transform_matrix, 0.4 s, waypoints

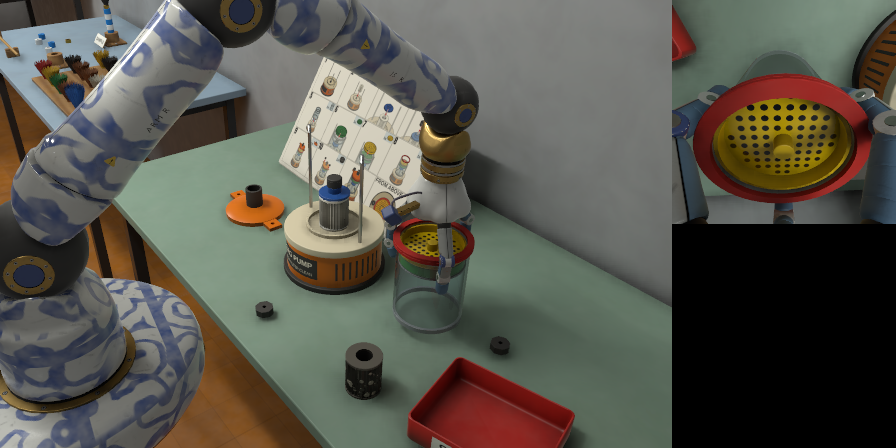R 580 -31 118, 2 4 -100, 37 93 5, 103, tips 0 -62 147, 50 29 147, -51 29 147. Base. Camera 85 -644 665, 40 75 -53, 88 -47 0
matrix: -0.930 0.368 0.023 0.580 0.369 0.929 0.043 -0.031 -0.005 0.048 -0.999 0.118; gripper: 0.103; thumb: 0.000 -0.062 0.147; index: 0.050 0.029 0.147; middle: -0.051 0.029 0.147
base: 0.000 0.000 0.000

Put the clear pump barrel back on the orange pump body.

matrix: -0.930 0.368 0.023 0.577 0.369 0.929 0.043 -0.017 -0.006 0.048 -0.999 0.268; gripper: 0.088; thumb: 0.000 -0.046 0.147; index: 0.030 0.018 0.146; middle: -0.031 0.017 0.146
